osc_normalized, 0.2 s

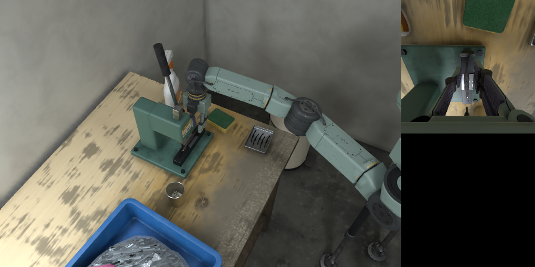R 643 -543 93, 4 4 -100, -71 70 0, 24. Camera 841 346 1212, -14 -60 -79, -96 27 -4

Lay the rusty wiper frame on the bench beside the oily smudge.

[0.005, -0.006, -0.013, 0.004, 0.009, 0.000, 0.60]
